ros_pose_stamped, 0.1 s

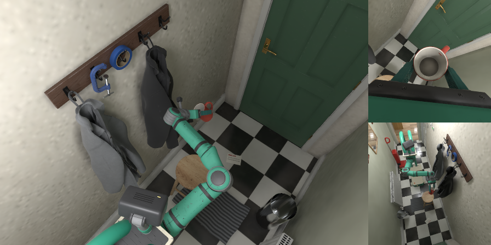R 776 216 1236, 77 -17 -61, 25 -80 54, 79. Camera 81 -221 2482, 39 33 -86, 63 -77 -1
pose: {position: {x: 0.7758, y: 0.2159, z: 1.2360}, orientation: {x: 0.867, y: 0.237, z: 0.388, w: 0.205}}
gripper: {position: 0.0789}

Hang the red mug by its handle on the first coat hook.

pose: {position: {x: 0.7822, y: 0.2301, z: 1.2867}, orientation: {x: 0.830, y: 0.304, z: 0.415, w: 0.214}}
gripper: {position: 0.0688}
